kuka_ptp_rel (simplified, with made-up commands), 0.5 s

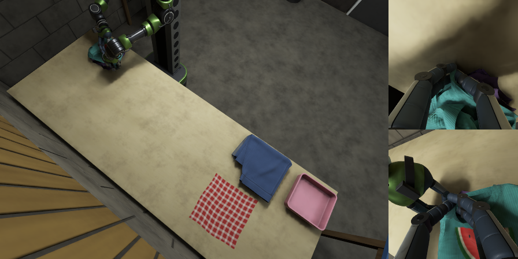R joints -15 -20 100 76 -53 43, 439 -4 101, 66 40 -64, 26 -92 -30, 0, tips 0 -4 145, 12 -1 146, -12 3 148. L joints -12 -3 88 31 -58 150, 443 64 21, -18 -17 -97, 79 -61 -4, 0, tips 0 4 146, 12 -3 147, -12 -4 147. Torso joints 721. Base. Camera 835 937 1113, -32 -15 -93, -62 78 8

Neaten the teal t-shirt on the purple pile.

L: PTP_REL {A1 4.42, A2 2.22, A3 -0.57, A4 8.88, A5 -7.77, A6 -11.40}
L: SET_thumb({thumb_x 0.0, thumb_y 12.3, thumb_z 9.6})
L: SET_index({index_x 0.0, index_y -10.3, index_z 6.6})
L: SET_middle({middle_x 0.0, middle_y -10.2, middle_z 6.3})
